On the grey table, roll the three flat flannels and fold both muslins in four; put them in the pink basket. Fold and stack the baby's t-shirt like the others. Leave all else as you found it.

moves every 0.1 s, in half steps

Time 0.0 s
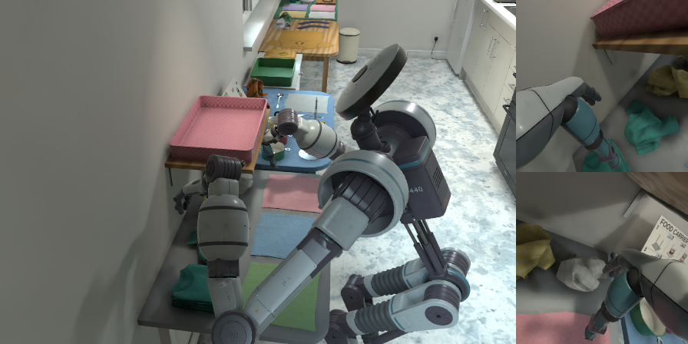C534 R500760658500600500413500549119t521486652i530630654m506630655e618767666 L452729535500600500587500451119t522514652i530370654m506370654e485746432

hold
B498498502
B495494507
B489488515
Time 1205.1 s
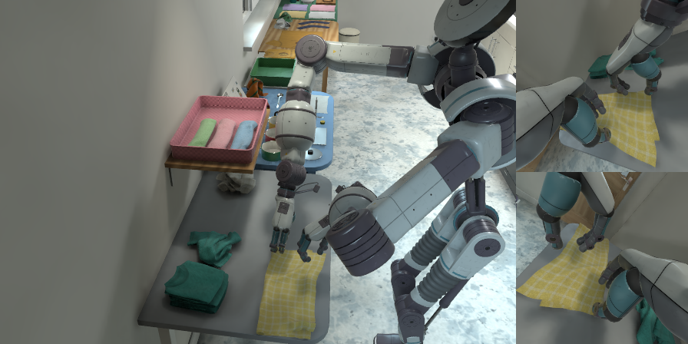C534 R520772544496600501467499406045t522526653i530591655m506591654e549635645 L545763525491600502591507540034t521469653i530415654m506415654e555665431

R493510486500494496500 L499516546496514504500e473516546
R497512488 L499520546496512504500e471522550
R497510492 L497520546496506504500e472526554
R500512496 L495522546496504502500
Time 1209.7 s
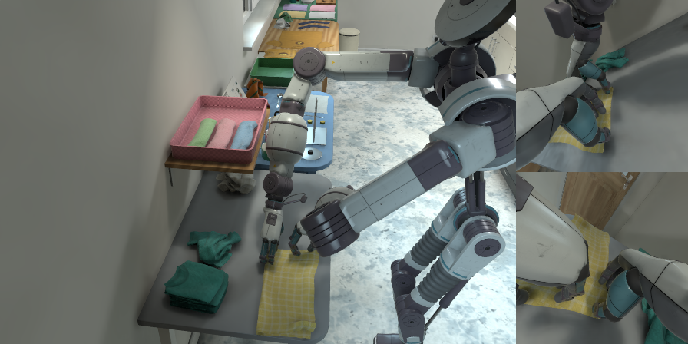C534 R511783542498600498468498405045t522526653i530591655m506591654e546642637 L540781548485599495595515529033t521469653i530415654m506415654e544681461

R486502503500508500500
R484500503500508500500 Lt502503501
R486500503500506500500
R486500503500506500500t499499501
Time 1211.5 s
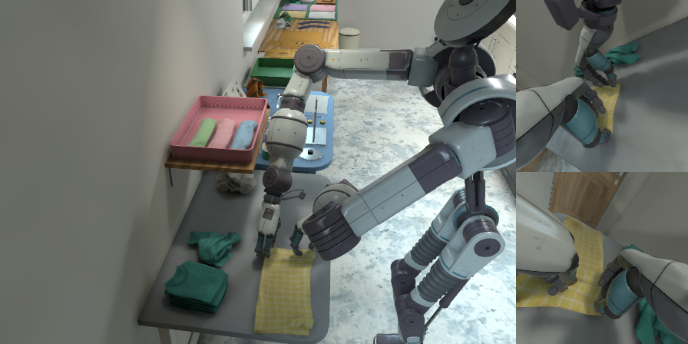C534 R508780546497600497461497408032t521532653i530584654m506586654e548642642 L541780548490599496588511546037t522471653i530413654m506414654e545684461

R505504514500502500500 L504502498504474494500e506516506
R505504514 L504502498504472494500
R505502516 L502502498504474494500
R507504514498502500500 L504504498501474492500
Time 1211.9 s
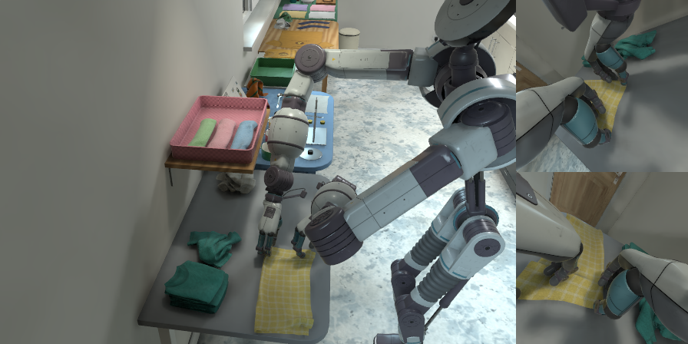C534 R510780549497600497460497408034t521531653i530585654m506586654e549643645 L542780548495600497578505562037t522471653i530413654m506414654e547688461

R505502512 L502502498502476494500
R505506508 L504506500502484496500
R502508504 L500508500
R502512500 L500510500
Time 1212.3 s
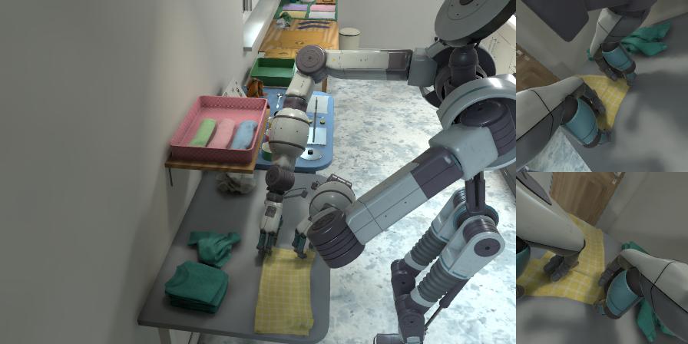C534 R510781550497600497459496409034t521531653i530585654m506586654e550645648 L542781548498600498572503570037t522471653i530413654m506414654e549691462

R500512500 L500512500e498500504
R500510500 L500510500e498500504
R500510500 L500508500e498500502
hold
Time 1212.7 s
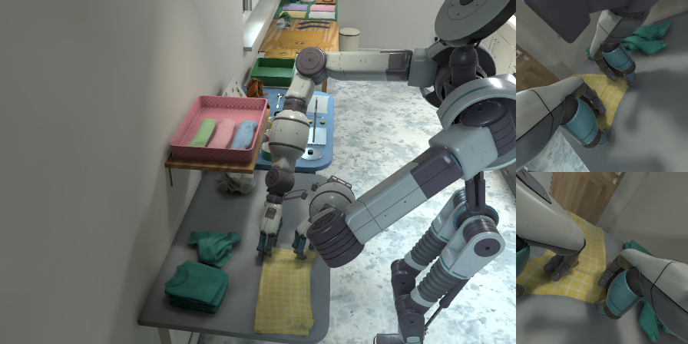C534 R510783550497600497460496409034t521531653i530585654m506586654e550646648 L542782548498600498572503569036t522470653i530413654m506414654e548691462

hold
hold
hold
Rt501502500i500498500m500498500 L498506500t499500500i500501500m500501500
Rt501503500m500499500 Li500499500m500500501
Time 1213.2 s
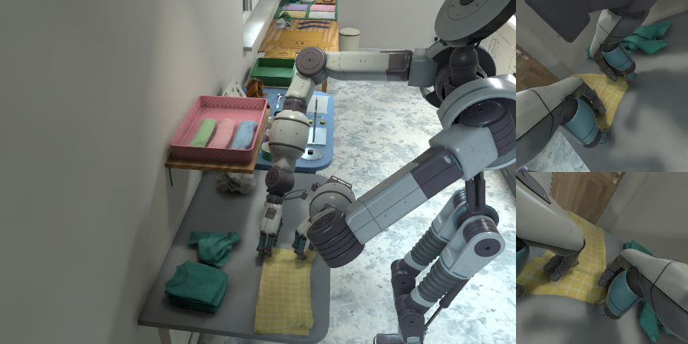C534 R510783550497600497460496409034t521531653i530585655m506585654e550646647 L542782548498600498572502569036t522470653i530413654m506414654e548691462

Rt501509498i500495499m500498499 Lt500496500i500502500m500501500
Rt502514497i500492498m500496499 L500506498t501491499i500505499m500503499
Rt501514497m500496499 Lt501487497i500508498m500504498
Ri500495499 Lt501487497i500507499m500504499
